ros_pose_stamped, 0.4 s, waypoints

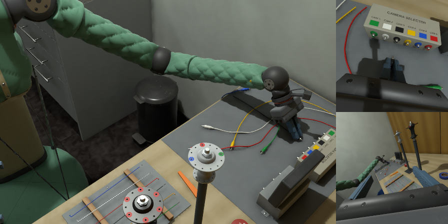R 654 -98 1045, 37 93 -7, 91 -38 -17, 110. L 834 772 779, 64 4 -77, 6 -100 0, 9. Camera 1182 -64 1671, -56 44 -71, 62 79 0
right_pose: {position: {x: 0.6538, y: -0.0977, z: 1.0452}, orientation: {x: -0.639, y: -0.358, z: -0.530, w: 0.429}}
right_gripper: {position: 0.1100}
left_pose: {position: {x: 0.8343, y: 0.7720, z: 0.7790}, orientation: {x: -0.940, y: -0.027, z: -0.339, w: 0.011}}
left_gripper: {position: 0.0094}

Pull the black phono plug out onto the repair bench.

right_pose: {position: {x: 0.6538, y: -0.0978, z: 1.0452}, orientation: {x: -0.638, y: -0.358, z: -0.530, w: 0.429}}
left_pose: {position: {x: 0.8339, y: 0.7726, z: 0.7788}, orientation: {x: -0.940, y: -0.027, z: -0.339, w: 0.011}}
left_gripper: {position: 0.0443}
